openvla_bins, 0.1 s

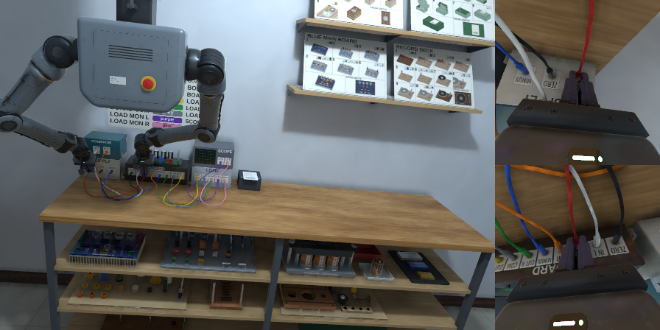R -524 43 1849, -13 71 69, -99 -9 -10, 10. L -792 20 1821, -12 50 86, -99 -9 -9, 10. Base. Camera 1549, 11 -94 -32

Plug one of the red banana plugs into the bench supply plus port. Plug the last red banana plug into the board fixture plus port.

128 128 128 128 128 128 0 128 128 128 128 128 128 0 128 128 128
